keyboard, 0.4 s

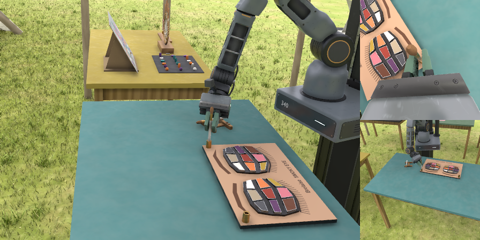R 126 554 1242, -20 60 -78, -97 0 25, 13. Base. Camera 1441, 2 40 92, 100 -5 0

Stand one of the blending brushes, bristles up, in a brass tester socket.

> z15
